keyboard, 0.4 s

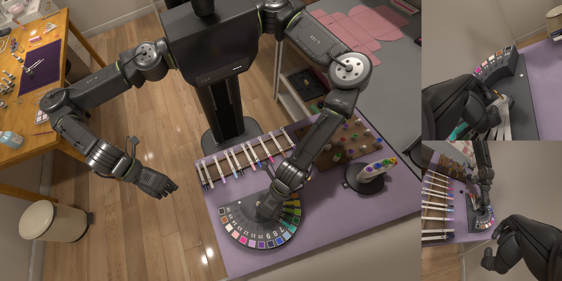R -257 595 190, 0 100 0, 91 0 -41, 10, tips 15 23 91, 15 56 91, 5 37 62, -8 34 55, -18 32 50. L 23 781 150, -7 100 5, 62 0 79, 5, tips 14 -26 90, 15 -52 92, 5 -36 60, -8 -34 54, -18 -33 48. Base. Camera 809, -18 86 48, 98 20 0

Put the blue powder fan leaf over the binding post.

L> r20 w1 middle 0 0 1 ring 0 0 1 little 0 0 1
